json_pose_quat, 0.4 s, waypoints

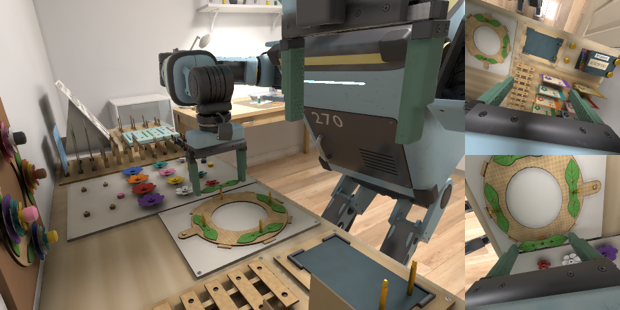R 445 -62 45, -1 0 -100, 100 -6 -1, 99. L 489 263 240, 0 0 -100, 0 100 0, 110. Base. Camera 713 424 298, -50 -80 -33, -83 55 -7
{"right": {"position": [0.445, -0.062, 0.045], "rotation": [0.002, -0.728, -0.685, 0.002], "gripper": 0.099}, "left": {"position": [0.489, 0.263, 0.240], "rotation": [0.000, 0.000, 1.000, 0.000], "gripper": 0.110}, "base": [0.000, 0.000, 0.000]}

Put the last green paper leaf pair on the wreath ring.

{"right": {"position": [0.445, -0.063, 0.022], "gripper": 0.098}}
